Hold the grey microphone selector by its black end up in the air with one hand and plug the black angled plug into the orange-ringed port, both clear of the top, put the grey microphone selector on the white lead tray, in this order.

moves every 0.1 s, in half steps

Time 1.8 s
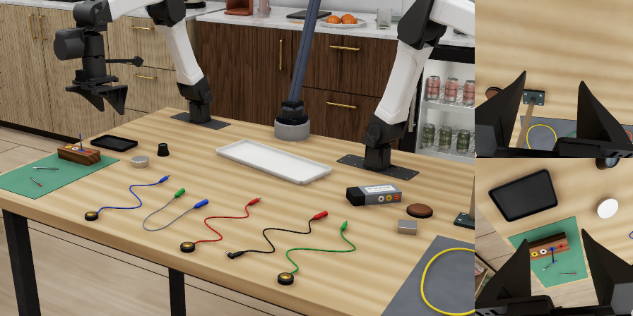C521 R417618647502600501576499435075 L646619557501600500578499437075

hold
L489490504492502498500
L475476510477504497500
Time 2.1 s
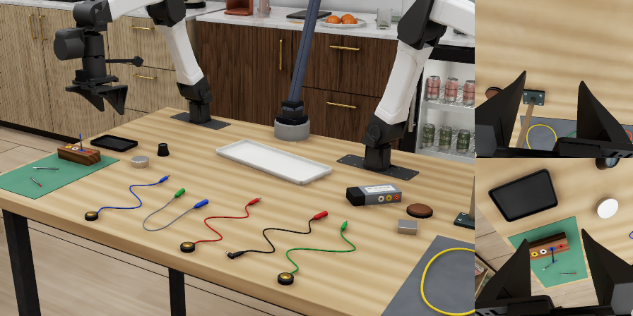C521 R417618647502600501576499435075 L646619558501600500578499437075

L451466527465504494500
L425454548455506491500
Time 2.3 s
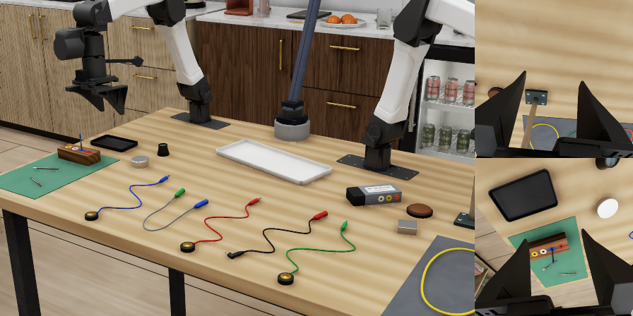C521 R417618647502600501576499435075 L644619560501600496578497437075

L404458559453504490500
L385480566455504491500
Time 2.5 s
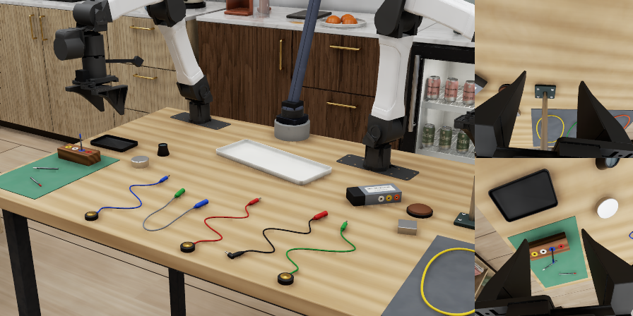C521 R417618647502600501576499435075 L637614565504599485577487437075

L375510554461506494500
L371532534466508496500
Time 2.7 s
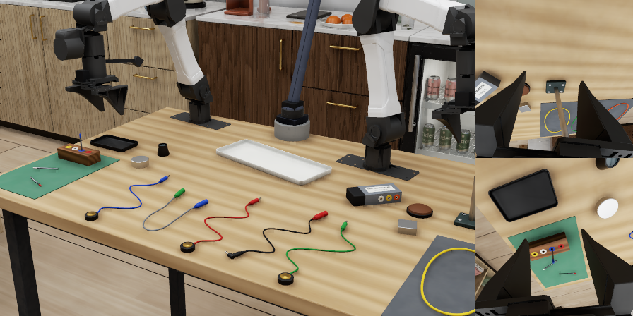C521 R417618647502600501576499435075 L628613572507597476575479437075

L371542503472516497500
L376544472478524500500
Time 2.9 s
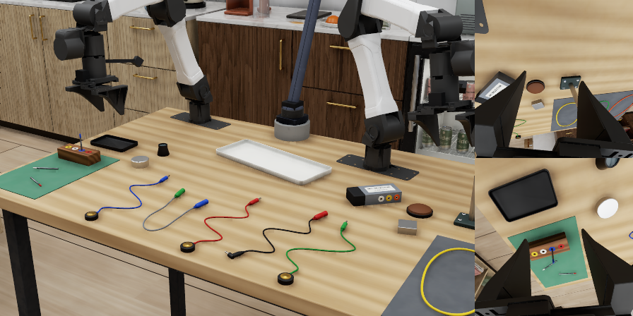C521 R417618647502600501576499435075 L617616574506595469571474435075

L379540442486530502500
L382530423494532504500
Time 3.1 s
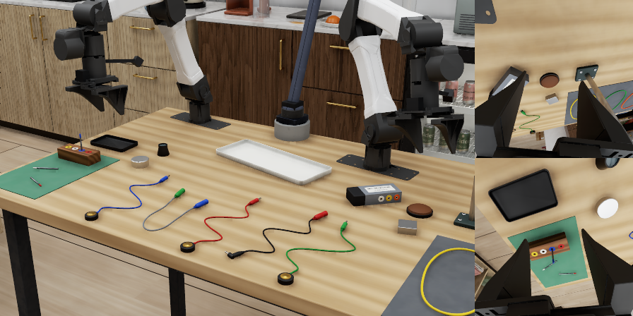C521 R417618647502600501576499435075 L607620572501594466564473428075

L380524418498530504500
L375524424503530504500
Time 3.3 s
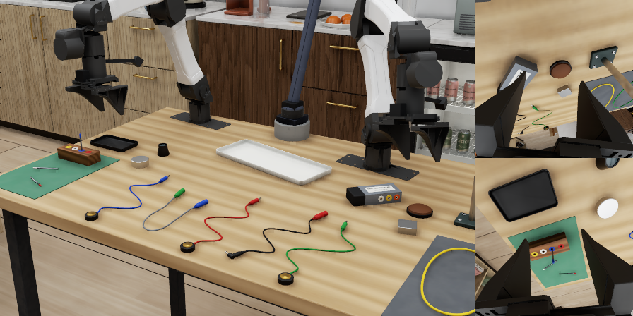C521 R417618647502600501576499435075 L597622566496594466555474421075

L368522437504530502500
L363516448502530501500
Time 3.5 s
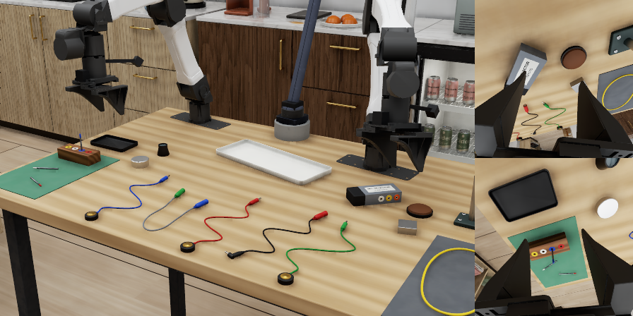C521 R417618647502600501576499435075 L587625563492595471547478414075

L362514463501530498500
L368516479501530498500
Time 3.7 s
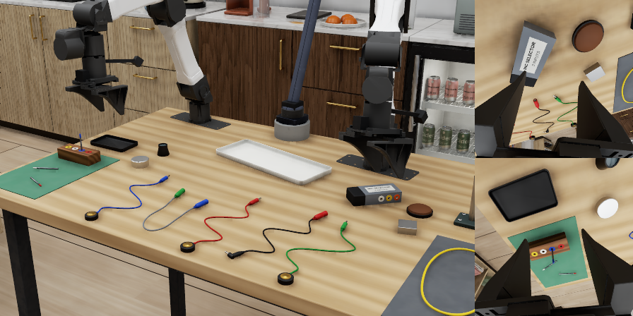C521 R417618647502600501576499435075 L576627560489596474537480409075

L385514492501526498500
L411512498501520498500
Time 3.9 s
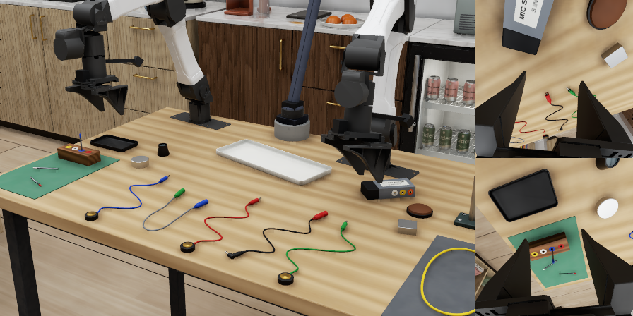C521 R417618647502600501576499435075 L566629561487596477528481406075

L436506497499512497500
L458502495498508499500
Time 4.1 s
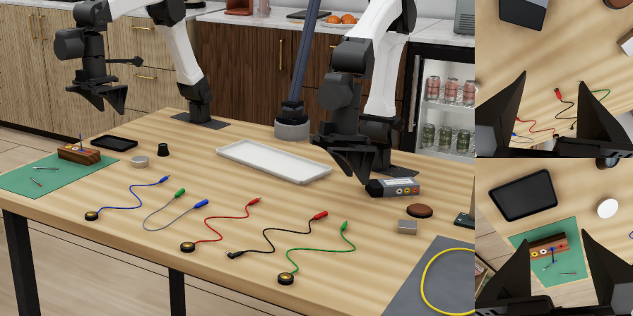C521 R417618647502600501576499435075 L560630562486597479522483404075

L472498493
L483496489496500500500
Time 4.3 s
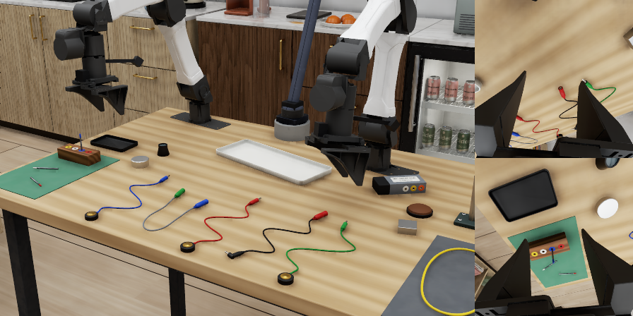C521 R417618647502600501576499435075 L558631562486597480520483404075

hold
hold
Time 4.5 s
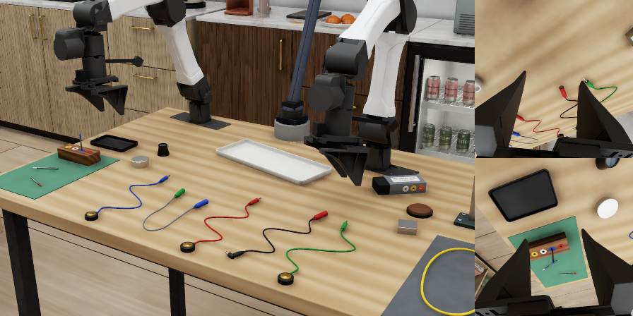C521 R417618647502600501576499435075 L558631562486597480520483403075

L497494492496500500500
L530492512495508497500
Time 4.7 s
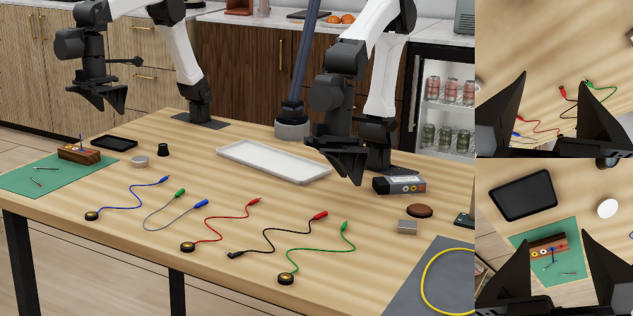C521 R417618647502600501576499436075 L558631562486597480520483404075

L563490536492516494500
L590492558486518493500
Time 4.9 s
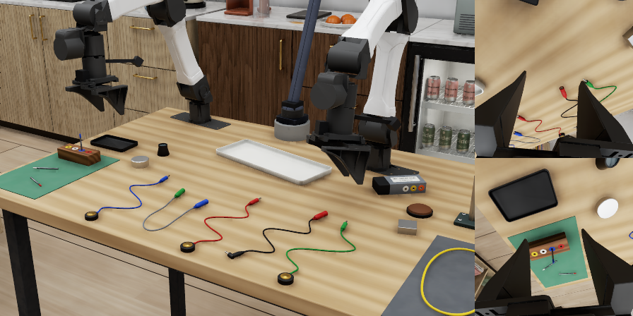C521 R417618647502600501576499435075 L561630564486596478518480404075

L599498570483516494500
L587506563485512495500
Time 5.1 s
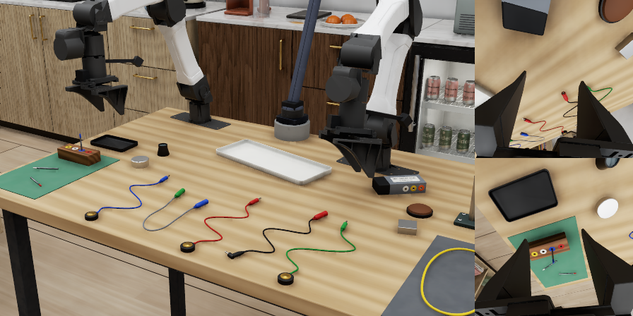C521 R417618647502600501576499435075 L568629569485595472515475405075

L566514551487508494500
L546516534492506494500
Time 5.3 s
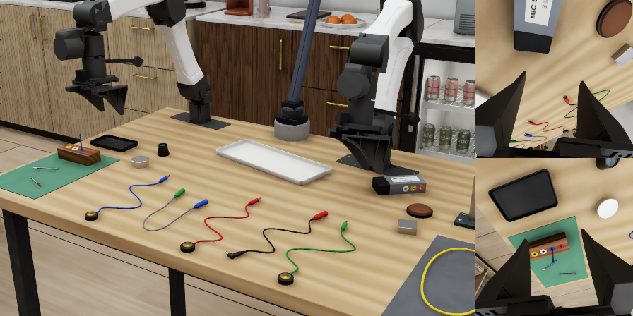C521 R417618647502600501576499435075 L573629572484594469514471405075

L530516524496504496500
hold
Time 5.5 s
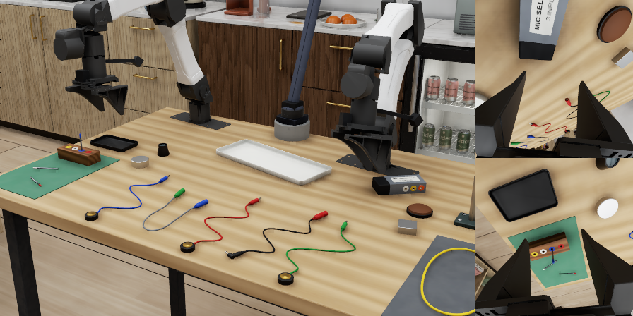C521 R417618647502600501576499435075 L575630574484593467513469406075

hold
hold
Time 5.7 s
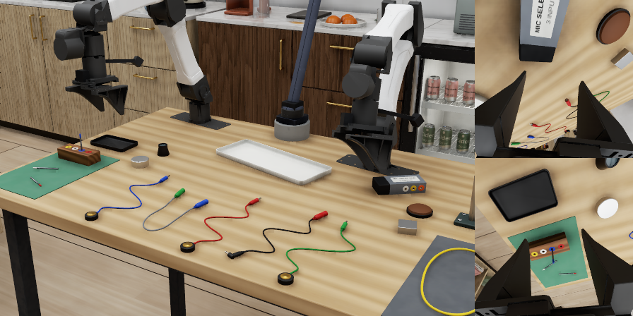C521 R417618647502600501576499435075 L575630574484593467513469406075

hold
L508508511512502495500
L509508518520504492500
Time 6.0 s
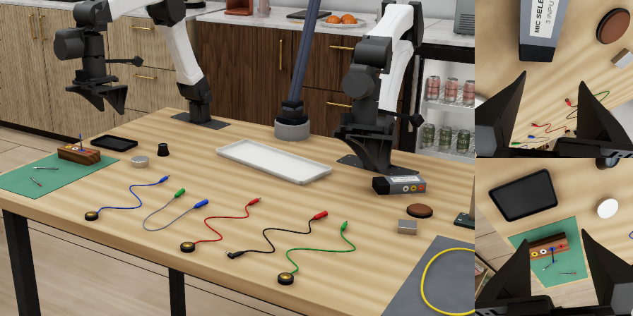C521 R417618647502600501576499435075 L575630574484593467513469406075

L511514523529506487500
L512512521531506487500
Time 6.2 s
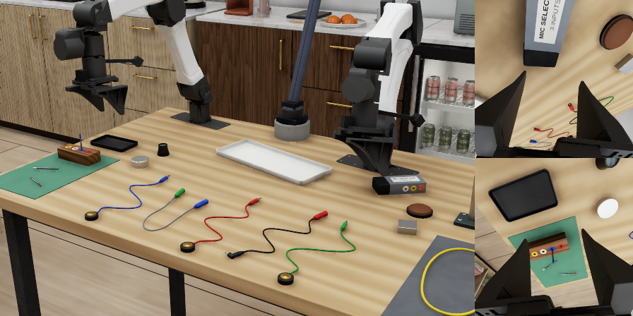C521 R417618647502600501576499435075 L576632576487596473511475404075

L512510512526504488500
L512512504521502488500
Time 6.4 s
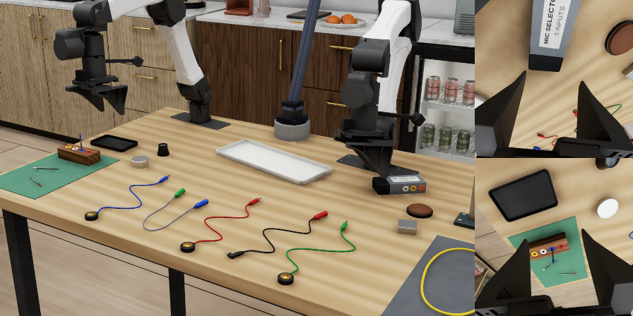C521 R417618647502600501576499435075 L577633577491598480510481402075

L513526504517502488500
L514538507517502488500
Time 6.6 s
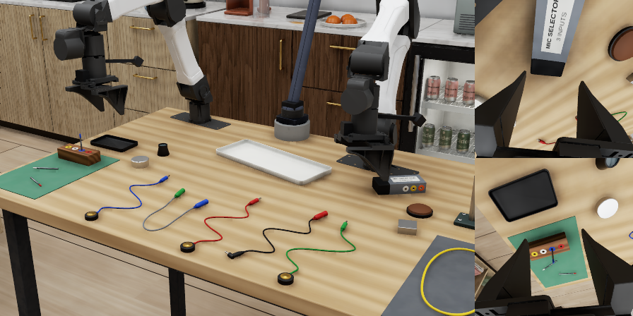C521 R417618647502600501576499435075 L578635577494599486509486401075

L513544509512502490500
L513550511511500492500
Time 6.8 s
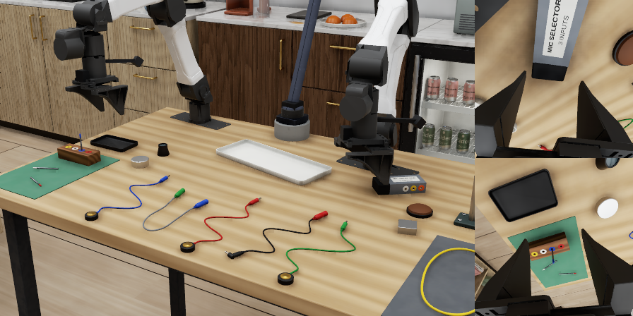C521 R417618647502600501576499435075 L578637578496599490508490401075

L513544513508500493500
L510534507
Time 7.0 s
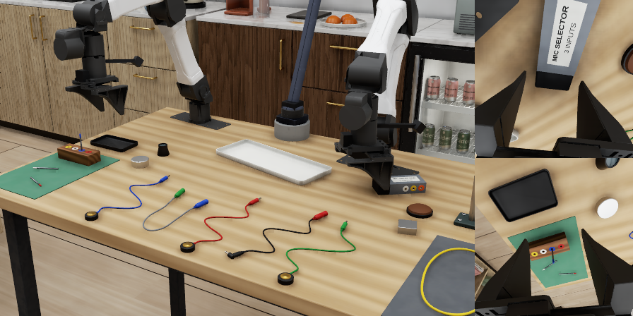C521 R417618647502600501576499435075 L579641580498600493508494401075

L508522502502500496500
L505514498499500497500
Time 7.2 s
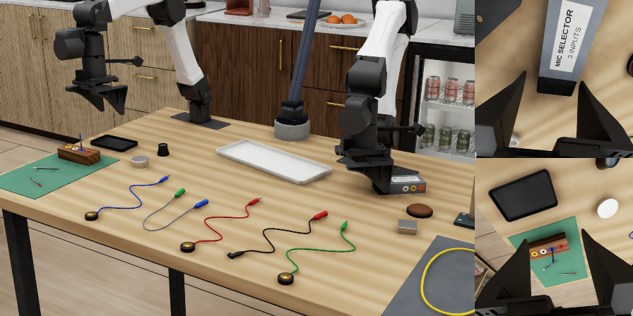C521 R417618647502600501576499435075 L580643580498600494508494400075

hold
L505506498
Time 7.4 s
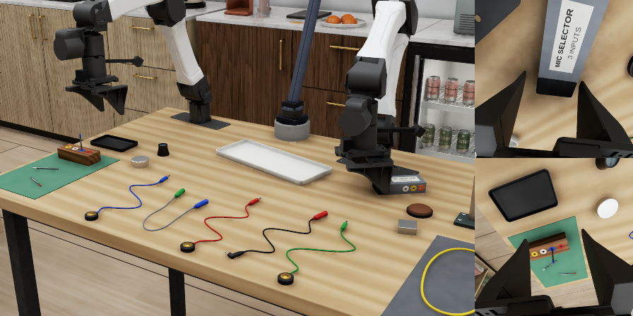C521 R417618647502600501576499435075 L579643580498600494508494400075

L505506498499500497460
L506506501499500497460
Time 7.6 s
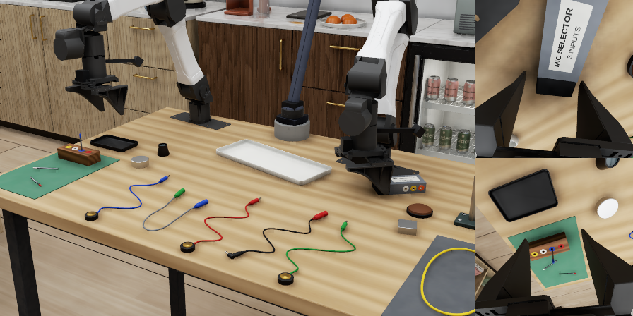C521 R417618647502600501576499435075 L579643580498600494508494401066

L506506501499500497460
L506506501501500498460
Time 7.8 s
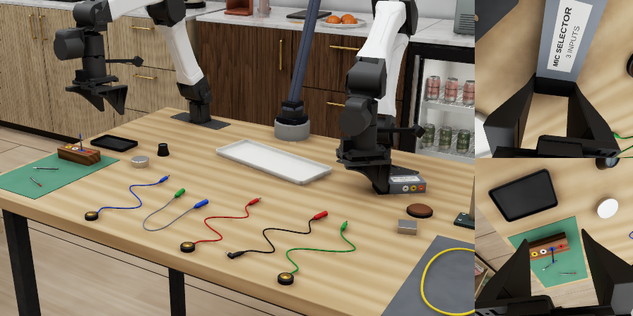C521 R417618647502600501576499435075 L580643580498600494508494401048

L506506501501500498490
L506506501501500498490
L506506501501500498490
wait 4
L509468513504498496500
L508432520508496493500
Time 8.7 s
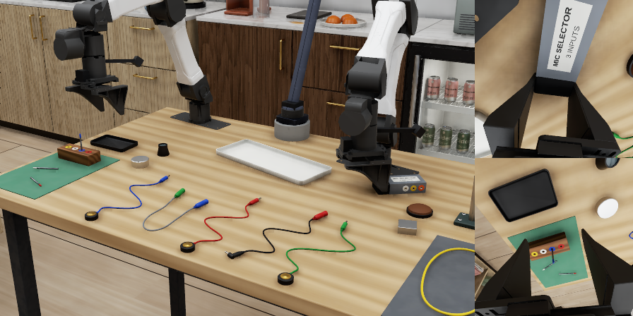C521 R417618647502600501576499435075 L580643580498600494508495400048

L491400504505496494500
L465382476497500496500
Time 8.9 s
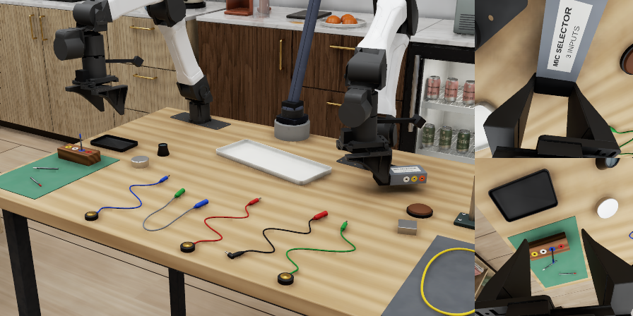C521 R417618647502600501576499435075 L578635580498600495509495400048

L437394460496506498500
L414420457500512496500
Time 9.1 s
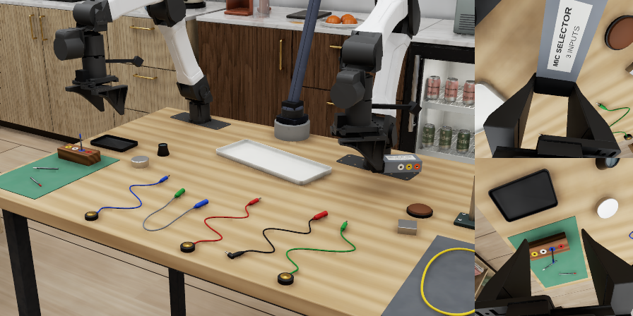C521 R417618647502600501576499435075 L572627575496600492506492400048

L397444464504516491500
L384460469504518491500
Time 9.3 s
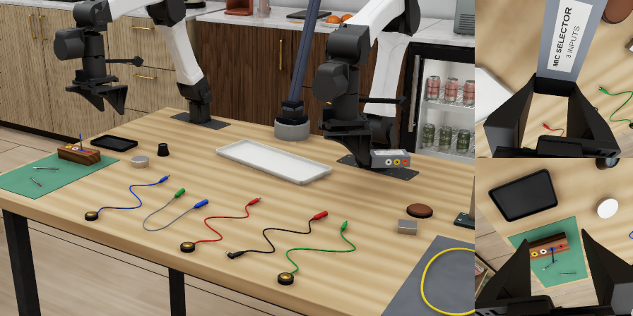C521 R417618647502600501576499435075 L564623572497600494499494400048

L373468477502518492500
L368474486499518493500
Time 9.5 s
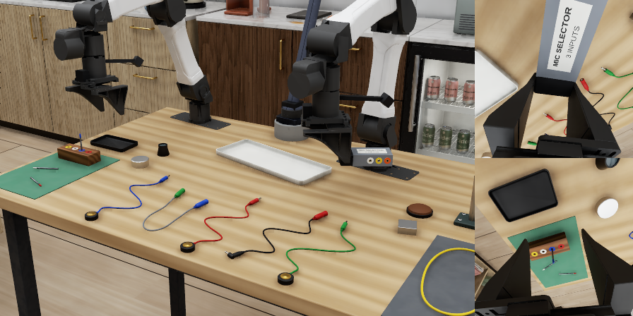C521 R417618647502600501576499435075 L553621570497600495493494400048

L367482499498516495500
L367488512498516495500
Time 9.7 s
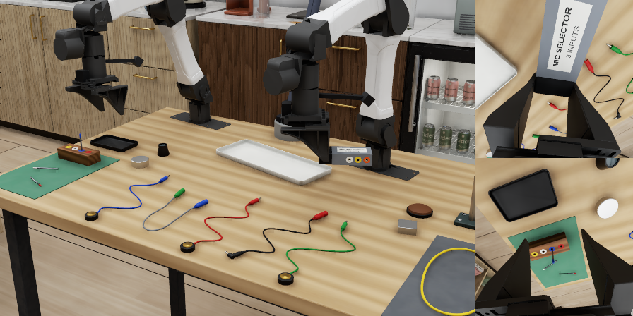C521 R417618647502600501576499435075 L542620570497600495486494401048

L368496524499516493500
L371502534497514492500
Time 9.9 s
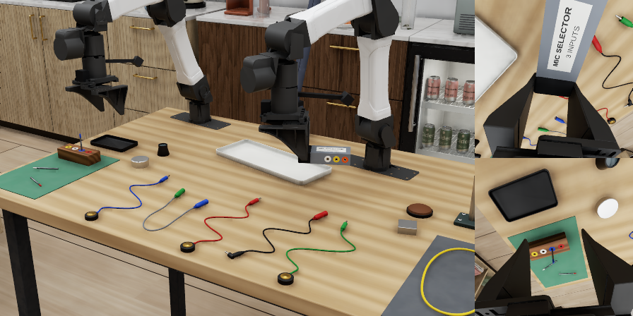C521 R417618647502600501576499435075 L531620572497600495480494402048

L375508545497514492500
L379514554496514494500
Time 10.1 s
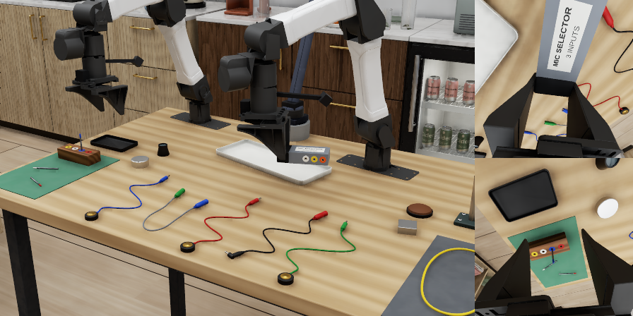C521 R417618647502600501576499435075 L520621576497600495475494403048

L379518563496514496500
L377522568496514500500
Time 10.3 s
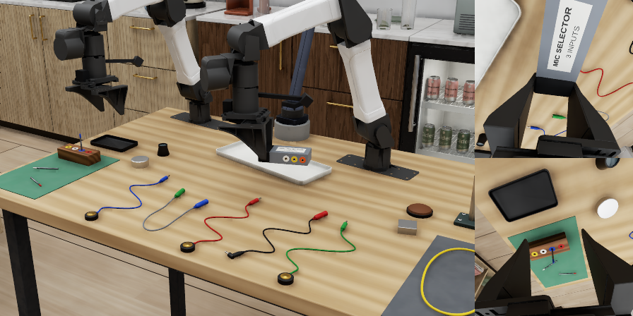C521 R417618647502600501576499435075 L511623580497600495470494405048

L372528573494514504500
L376536575495514506500
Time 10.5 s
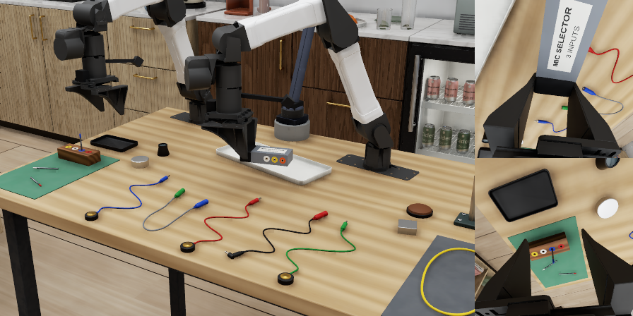C521 R417618647502600501576499435075 L501625586495600495465493407048

L401558569496514504500
L430578559495512502500
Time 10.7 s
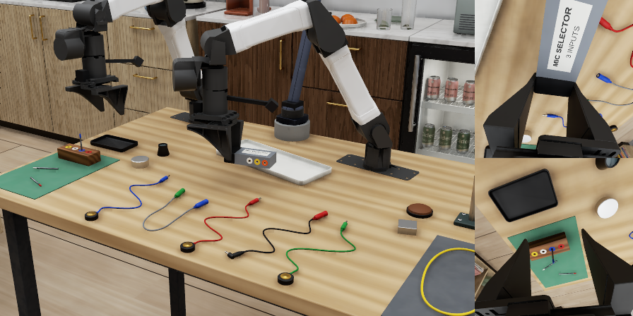C521 R417618647502600501576499435075 L493629593493600495461493408048

L466588537496506496500
L491588518497502492500
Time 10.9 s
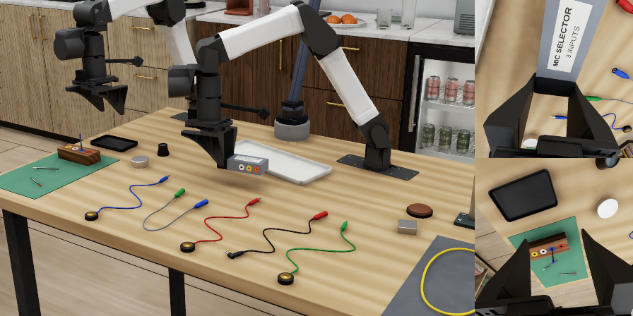C521 R417618647502600501576499435075 L490634596494600495458493409048

L507578504496498491500
L511564496
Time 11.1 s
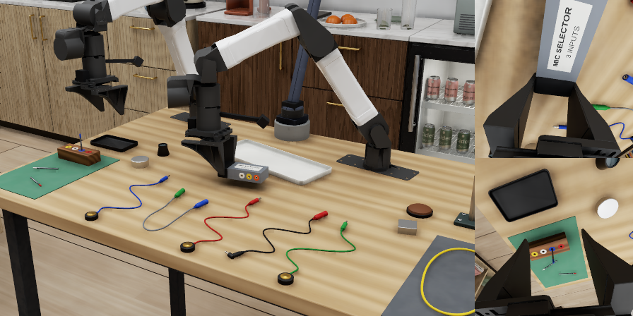C521 R417618647502600501576499435075 L491640597496600495458494409048

L507548495496498496500
L504538493
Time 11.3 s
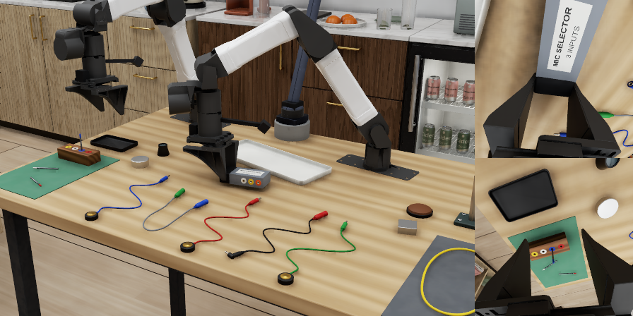C521 R417618647502600501576499435075 L492643597497600495458494409048

L504534493496498496500
L510534494
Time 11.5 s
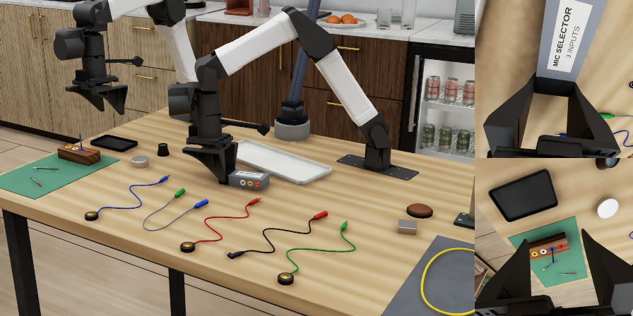C521 R417618647502600501576499435075 L491643597496600495458494409048

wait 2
R503506477494484499500 L512530495497498492518
R508512453487470500500 L512522495
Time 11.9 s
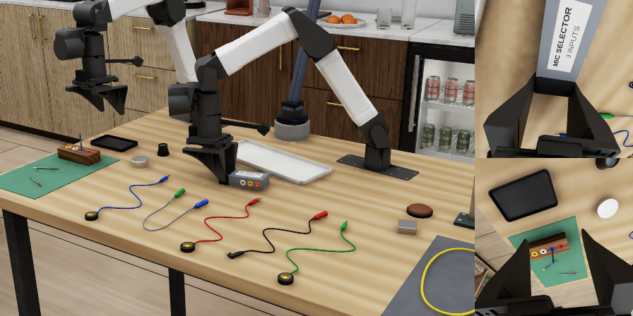C521 R417618646502600500577499436075 L491644597496600495458494409057

R519518431484454501500 L516480499499498493500
R532522413480444499500 L512430504503496499500
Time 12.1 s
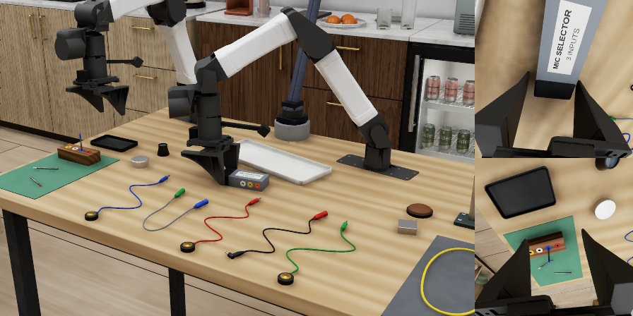C521 R418618644501600498581498442075 L492644597497600495458494409066

R541526409480442499500 L487392496505490512500
R543524410481442497500 L455374482508482529500
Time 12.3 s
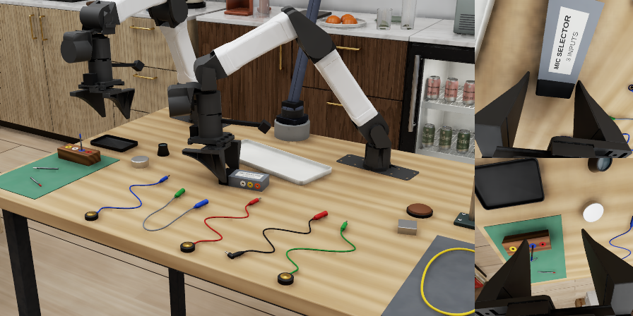C521 R421619638502600495589496454075 L493641597499600495459495409066

R543522414480442499500 L437404455512470535500
R546520416480442499500 L439454429514460534500
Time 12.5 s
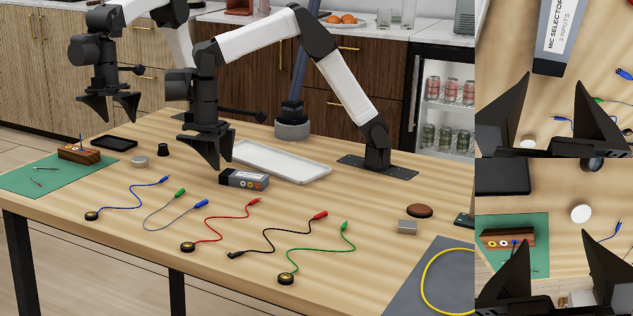C521 R425621633503600492594494466075 L487632595490599496463493407066

R550520418480442499500 L453498410518454527500
R554520418482442500500 L465524400520454523500
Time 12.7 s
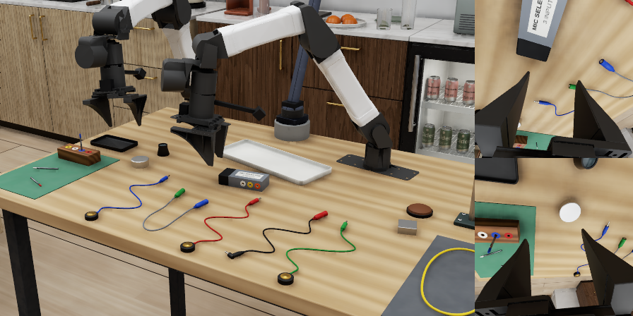C521 R429622628504599489598494479075 L484629588482598498474493404066

R558522419483444498500 L464534397517456524500
R561522418483444498500 L462532396515456528500
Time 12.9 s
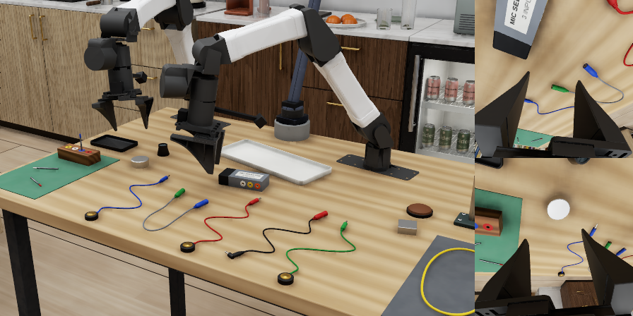C521 R433623623506599487599493492075 L483631580478598499486496401066

R563522422481444497500 L460522391513456531500
R565520423480442499500 L459514384513456536500
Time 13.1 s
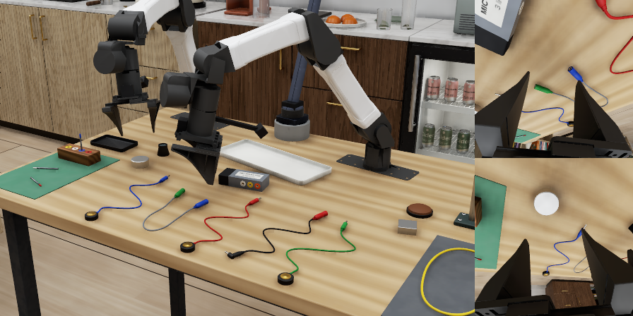C521 R438624619508599485600493505075 L482633572473596499496498400066

R569520425480442499500 L464510375511456537500
R572520426480442499500 L473510370511458537500
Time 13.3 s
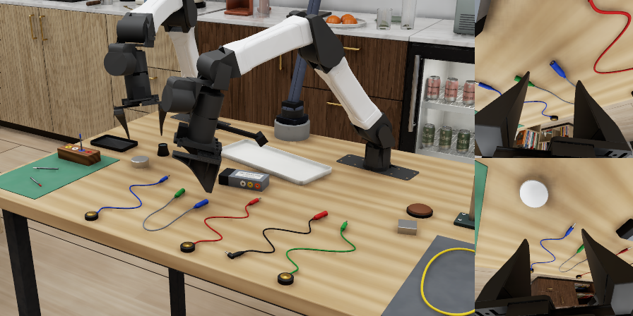C521 R443625615510598482598493519075 L481634563466594498507501400066

R576520428480442499500 L482510366509458536500
R579520430480444499500 L486508361508458538500
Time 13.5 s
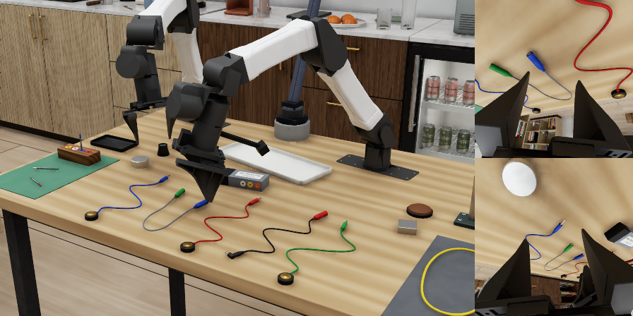C521 R448626611512597480595494532075 L481634553459591496518503402066

R584518430480444499500 L495506357508458538500
R587518432479444496500 L504504352505460538500
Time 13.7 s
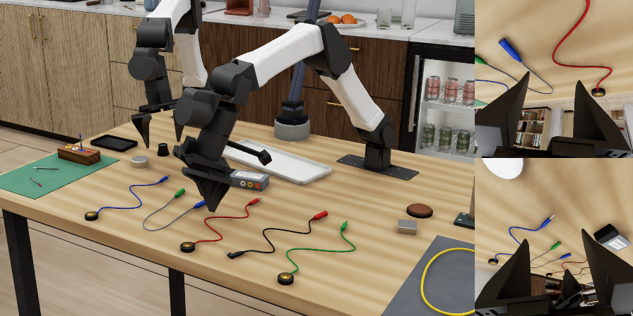C521 R454627607515597479590496544075 L482634542453588492528506404066

R591518434479442496500 L515502349504460538500
R591516438479442496500 L525502351503462535500
